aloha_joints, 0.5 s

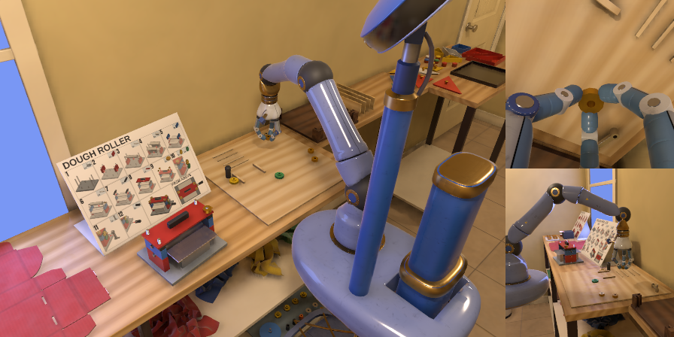R joints 6 39 -13 78 9 64 -21, 590 -134 100, 1 0 -100, 100 1 1, 20, tips 0 -17 146, 16 9 146, -16 9 146. Torso joints 517. Base. Camera -396 796 909, 62 -53 -58, -66 -75 -1
[0.099, 0.679, -0.235, 1.353, 0.162, 1.120, -0.367, 0.14, 0.000, -0.017, 0.146, 0.016, 0.009, 0.146, -0.016, 0.009, 0.146, 0.517, 0.000, 0.000, 0.000]

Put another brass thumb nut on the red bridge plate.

[0.101, 0.680, -0.235, 1.352, 0.163, 1.121, -0.369, 0.04, 0.000, -0.009, 0.143, 0.006, 0.003, 0.141, -0.006, 0.004, 0.142, 0.517, 0.001, 0.049, -0.002]
